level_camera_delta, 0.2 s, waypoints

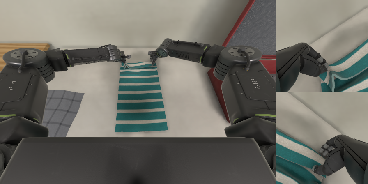R 102 506 541, -17 98 -7, -6 6 100, 37, tips 12 15 105, 17 64 106, 3 64 106, -10 65 102, -23 66 92. L -95 487 524, 17 98 12, 7 11 -99, 0, tips 13 -34 104, 19 -40 104, 3 -44 106, -10 -38 102, -23 -40 92. Base. Head 0 60. Camera 1284, 0 87 50, 100 0 0

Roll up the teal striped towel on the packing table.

R499505500501500500501t500500500i501500500m500499501r500500500l499500500 L500500500501500501500t501483492i499507497m501507497r500499500l500500500 B501500500 E496498
